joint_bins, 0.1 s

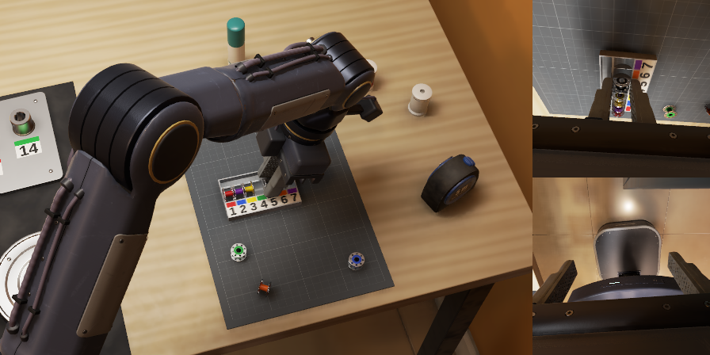R joints -45 26 -3 89 -14 79 47, 377 19 215, 0 0 -100, 0 -100 0, 110. L joints 21 38 -11 74 -21 76 -25, 433 477 28, -32 3 -95, -9 -100 0, 20. Torso joints 426. Camera 207 -69 1042, 19 47 -86, 94 -35 2

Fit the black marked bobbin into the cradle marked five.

128 128 128 128 128 128 128 255 128 128 128 128 128 128 127 81 128
